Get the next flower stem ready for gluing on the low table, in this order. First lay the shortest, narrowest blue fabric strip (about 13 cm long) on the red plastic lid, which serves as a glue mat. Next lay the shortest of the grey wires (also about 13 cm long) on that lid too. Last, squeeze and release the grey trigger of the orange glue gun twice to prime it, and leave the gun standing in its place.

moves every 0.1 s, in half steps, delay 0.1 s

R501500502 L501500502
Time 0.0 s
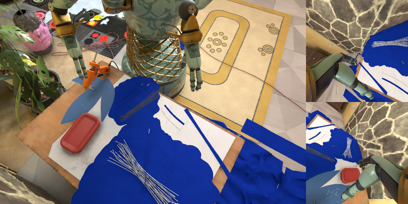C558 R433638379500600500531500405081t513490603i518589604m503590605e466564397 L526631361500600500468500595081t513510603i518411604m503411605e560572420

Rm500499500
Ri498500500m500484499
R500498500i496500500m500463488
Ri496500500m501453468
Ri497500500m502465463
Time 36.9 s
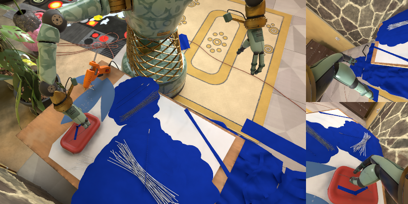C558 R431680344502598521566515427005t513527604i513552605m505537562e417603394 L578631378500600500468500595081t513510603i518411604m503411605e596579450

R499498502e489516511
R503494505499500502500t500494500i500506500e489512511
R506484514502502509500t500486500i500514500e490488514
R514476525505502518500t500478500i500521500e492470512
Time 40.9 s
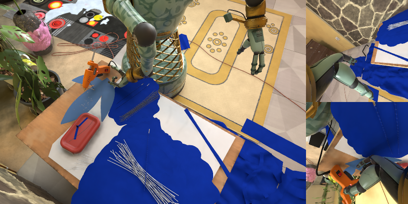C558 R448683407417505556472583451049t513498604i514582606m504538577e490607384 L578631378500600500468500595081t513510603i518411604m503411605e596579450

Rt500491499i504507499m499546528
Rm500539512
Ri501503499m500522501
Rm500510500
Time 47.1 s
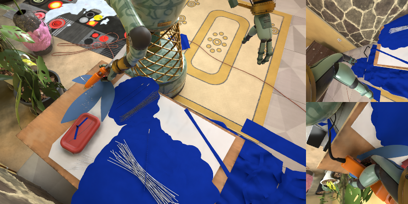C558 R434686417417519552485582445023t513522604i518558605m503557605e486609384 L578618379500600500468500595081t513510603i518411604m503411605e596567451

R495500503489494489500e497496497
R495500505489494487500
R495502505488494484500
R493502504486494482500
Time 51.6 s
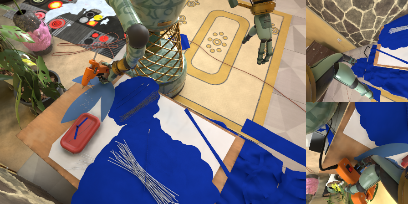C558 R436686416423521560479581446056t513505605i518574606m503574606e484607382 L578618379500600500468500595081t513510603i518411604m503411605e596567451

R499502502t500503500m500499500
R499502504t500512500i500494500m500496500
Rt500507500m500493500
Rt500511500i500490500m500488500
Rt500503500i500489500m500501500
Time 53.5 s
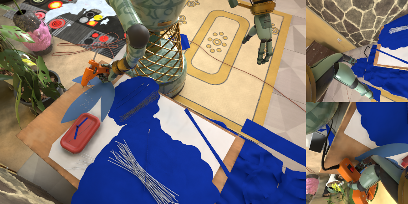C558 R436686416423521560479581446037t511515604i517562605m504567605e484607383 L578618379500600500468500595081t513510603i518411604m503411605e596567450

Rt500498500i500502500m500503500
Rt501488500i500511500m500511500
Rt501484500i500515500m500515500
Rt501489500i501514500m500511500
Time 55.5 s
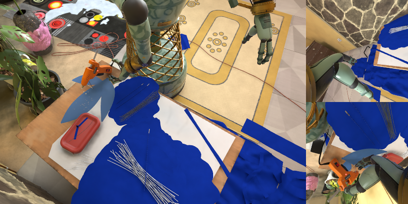C558 R453667403423521560480581445063t512501604i518577605m504577605e483584382 L578618379500600500468500595081t513510603i518411604m503411605e596567451

R501490498
hold
hold
hold
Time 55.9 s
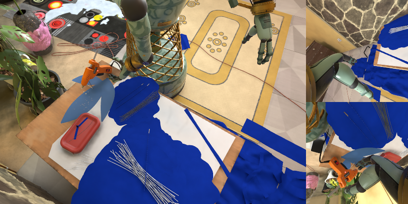C558 R453666402423521560479581445063t512501604i518577605m504577605e483582382 L578618379500600500468500595081t513510603i518411604m503411605e596567451

hold
hold
hold
hold
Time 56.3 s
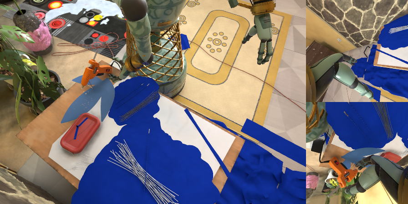C558 R453666402423521560479581445063t512501604i518577605m504577605e483583382 L578618379500600500468500595081t513510603i518411604m503411605e596567451

hold
hold
hold
hold
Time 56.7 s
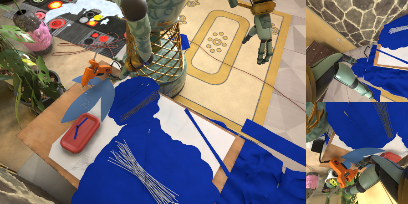C558 R453666402423521560479581445063t512501604i518577605m504577605e483583382 L578618379500600500468500595081t513510603i518411604m503411605e596567451

done
